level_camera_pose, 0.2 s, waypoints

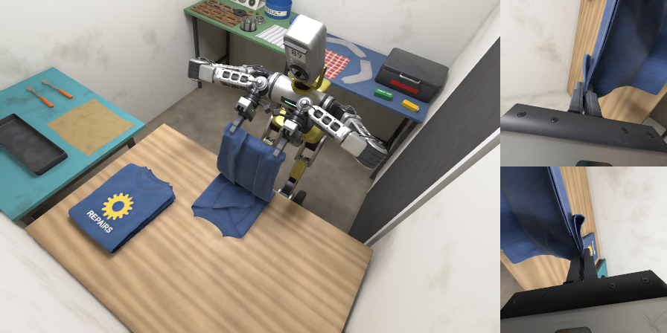R -3 761 740, -48 51 -72, -28 -86 -42, 4. L 162 761 631, -48 51 -71, 29 86 42, 5. Base. Camera 1841, 7 80 60, 100 -8 0
R499690435452551428472414458004 L540690408452551429529586542005 B500500500

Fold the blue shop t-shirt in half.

R499690435452550428472414458000 L541690408452551429528586542007 B445500500
